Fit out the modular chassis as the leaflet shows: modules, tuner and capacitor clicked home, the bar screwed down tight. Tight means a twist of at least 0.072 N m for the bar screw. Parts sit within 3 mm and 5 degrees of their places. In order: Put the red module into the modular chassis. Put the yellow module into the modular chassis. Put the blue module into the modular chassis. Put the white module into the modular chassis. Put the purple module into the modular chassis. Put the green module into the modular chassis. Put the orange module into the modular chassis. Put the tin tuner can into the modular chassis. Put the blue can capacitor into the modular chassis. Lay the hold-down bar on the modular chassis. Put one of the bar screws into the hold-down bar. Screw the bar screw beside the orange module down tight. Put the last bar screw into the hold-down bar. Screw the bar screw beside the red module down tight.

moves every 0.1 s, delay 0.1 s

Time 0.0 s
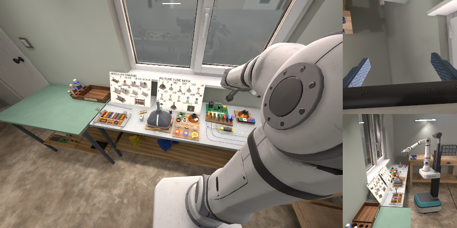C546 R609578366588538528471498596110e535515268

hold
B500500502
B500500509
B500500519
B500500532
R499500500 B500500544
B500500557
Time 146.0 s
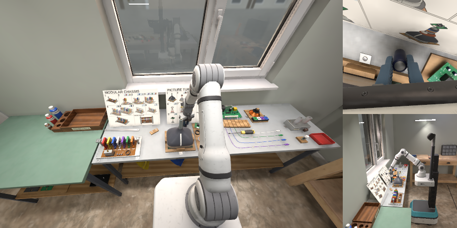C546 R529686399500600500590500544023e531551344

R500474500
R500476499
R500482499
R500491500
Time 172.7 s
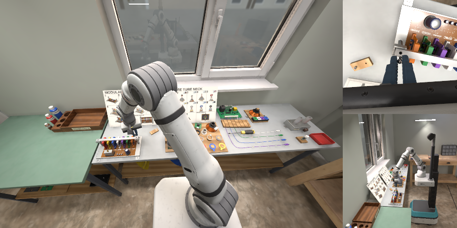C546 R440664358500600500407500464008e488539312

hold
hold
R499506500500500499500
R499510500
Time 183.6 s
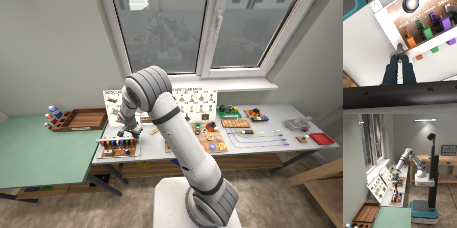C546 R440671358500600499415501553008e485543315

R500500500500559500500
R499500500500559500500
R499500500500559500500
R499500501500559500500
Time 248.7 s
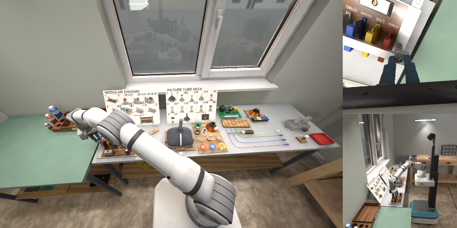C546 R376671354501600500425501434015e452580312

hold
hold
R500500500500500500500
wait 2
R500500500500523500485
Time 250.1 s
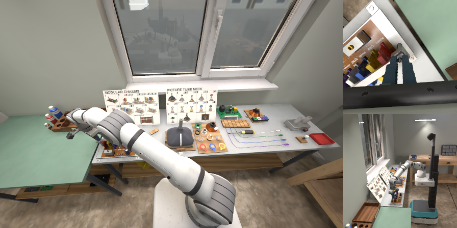C546 R376671354500600500424500565008e453580312

R499500500500559501500
R499500500500559501500
R499500500500559501500
R499500500500558501500
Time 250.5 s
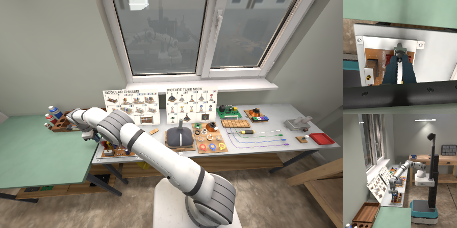C546 R376671353500600500497500600008e453580312

R499500501500558501500
R499500501500559501500
R499500501500559501500
R499500501500559501500
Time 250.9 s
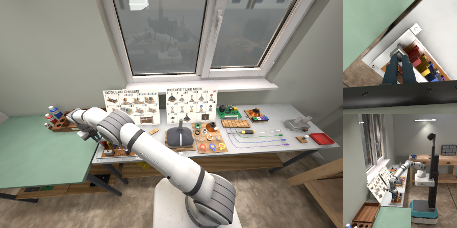C546 R376671353501600500571500570008e453580312

R499500501500559501500
R499500502500559501500
R499500502500559501500
R499500502500559501500
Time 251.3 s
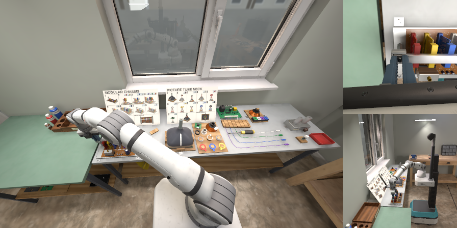C546 R376671353500600500600500495008e452580312

R500500502501559501500
R500500502501559501500
R500500501500559501500
R500500501500559501500
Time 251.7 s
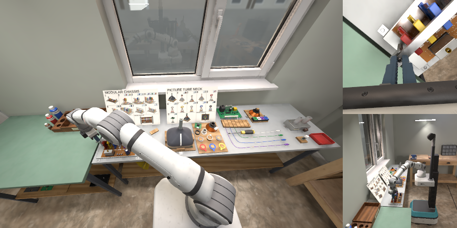C546 R376671353500600500564500423008e453580312

R500500501500559500500
R500500500500559500500
R500500501500555501500
R500500501500536501500
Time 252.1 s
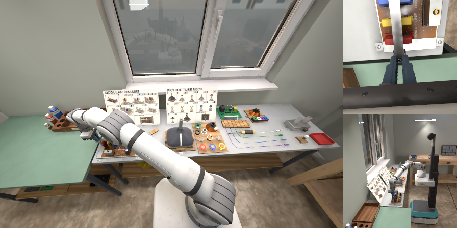C546 R376671353500600500488500401008e453580312

R500500501500515500500
hold
hold
R500500501501500500510
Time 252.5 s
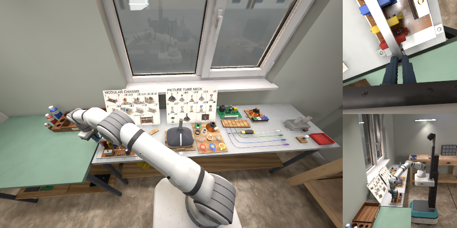C546 R376671353500600500475500403008e453580312

R500500501501500500507
R500500500
hold
R500500499500496500500
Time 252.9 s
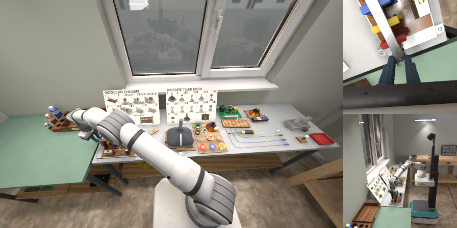C546 R376671354500600501475501403015e453580312

R500500500500476500500
R500500500500455500500
R500500500500443499500
R500500500500441499500
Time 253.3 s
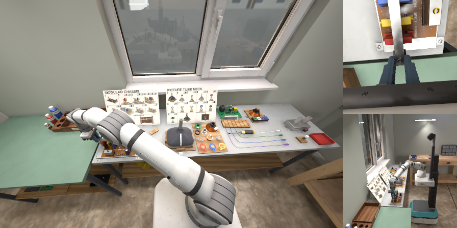C546 R376671354500600501526500403015e453580312

R500500500500441499500
R500500500500441500500
R500500500500441500500
R500500500500441499500
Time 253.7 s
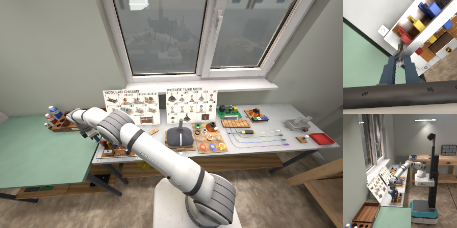C546 R376671353500600500589500454015e453580312

R500500500500441499500
R500500500500441500500
R501500500500441500500
R501500500500445500500
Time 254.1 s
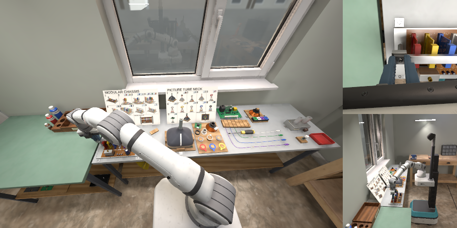C546 R376671353500600500594500535015e453580312

R500500500500464499500
hold
R500500500501497500500
R500500500
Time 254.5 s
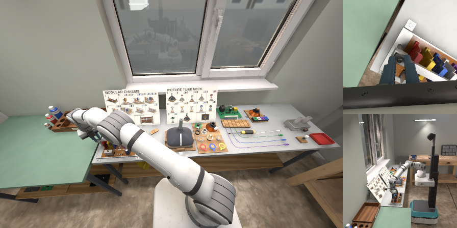C546 R376671353500600500578499563015e453580312

hold
R500500500500501500485
R500500500
hold
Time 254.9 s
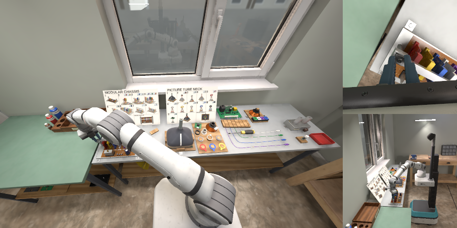C546 R376671353500600501578499563011e453580312

hold
hold
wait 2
R500500500500503500500
R500500500500506500500
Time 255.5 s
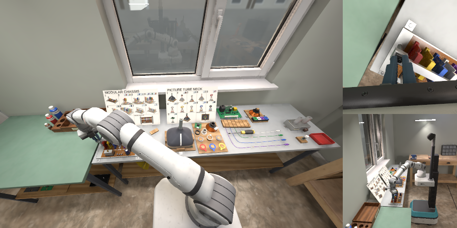C546 R376671353500600501579499562008e453580312

R500500500500508500500
R500500500500509500500
R500500500500507500500
R500500500500504500500
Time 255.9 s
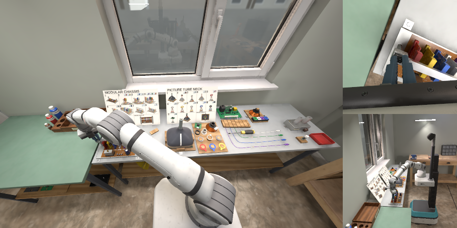C546 R376671353500600501585499553008e453580312

R500500500500503500500
R500500500500503500500
R500500500500503500500
R500500500500503500500
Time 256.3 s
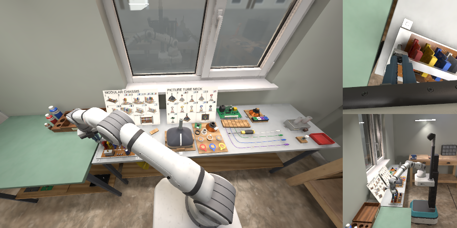C546 R376671354501600501587499549008e453580312

R500500500500505500500
R500500500500507500500
R500500500500506500500
R500500500500504501500
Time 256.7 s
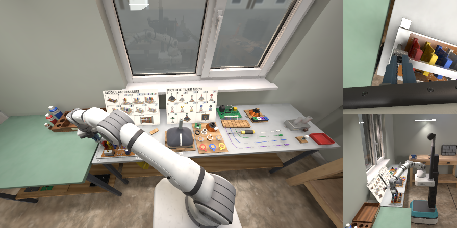C546 R376671354501600501591499542008e453580312

R500500500500503501500
R500500500500503500500
R500500500500503500500
R500500500500503500500
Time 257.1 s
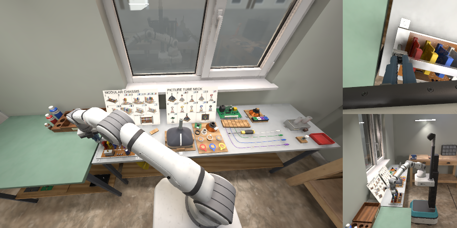C546 R376671354500600501592500539008e453580312

R500500500500503500500
R500500500500500500500
hold
hold
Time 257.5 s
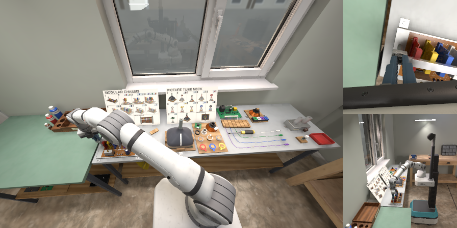C546 R376671354500600501593500538008e453580312

hold
hold
R500500500500520500500
R500500500500540501500
R500500500500551501500
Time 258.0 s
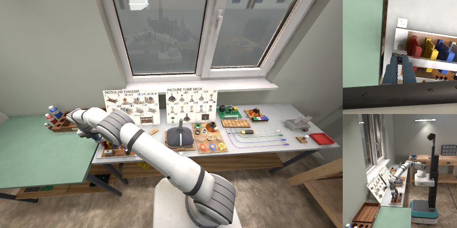C546 R376671354500600501599500512008e453580312

R500500500500552501500
R500500500500552501500
R500500500500552501500
R499500500499553501500
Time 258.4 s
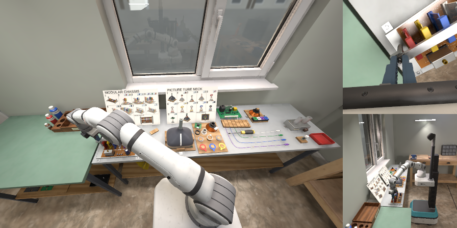C546 R376671354500600501582501443008e453579311

R499500500499553501500
R499500500500552501500
R499500500500552501500
R499500501500552501500
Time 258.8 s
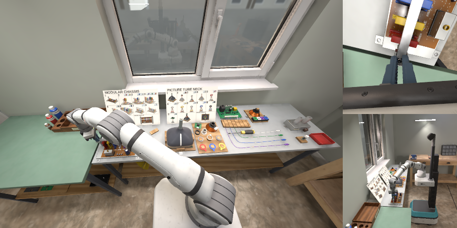C546 R376671353500600500523500403008e453580312

R500500501500549501500
R500500501500532500500
R500500501500513500500
hold
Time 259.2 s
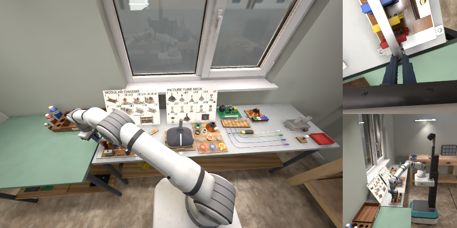C546 R376671353500600500476500403008e453580312

hold
R500500500501500500514
hold
hold
hold
